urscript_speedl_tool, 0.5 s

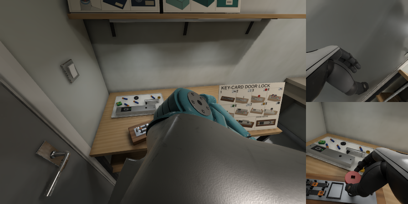R 101 451 439, -57 82 -9, -15 0 99, 22, tips 16 21 124, 15 71 125, 6 45 65. L -121 606 -329, -10 18 98, 99 1 10, 38, tips 15 -20 124, 21 -74 125, 4 -74 125. Base. Head -76 40. Camera 1396, 0 65 76, 100 0 0

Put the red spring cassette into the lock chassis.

speedl(in_tool([-0.014, -0.001, 0.018, 0.00, 0.00, 0.00]), a=5) # right
rq_move(237) # right
set_thumb([0.000, 0.000, 0.000]) # right
set_index([0.000, 0.000, 0.000]) # right
set_middle([0.000, 0.000, 0.000]) # right
speedl(in_tool([0.000, 0.000, 0.000, 0.00, 0.00, 0.00]), a=5) # left
rq_move(152) # left
set_thumb([0.000, 0.000, 0.000]) # left
set_index([0.000, 0.000, 0.000]) # left
set_middle([0.000, 0.000, 0.000]) # left
set_base([0.000, 0.000, 0.000])
set_head([0.00, 0.00])
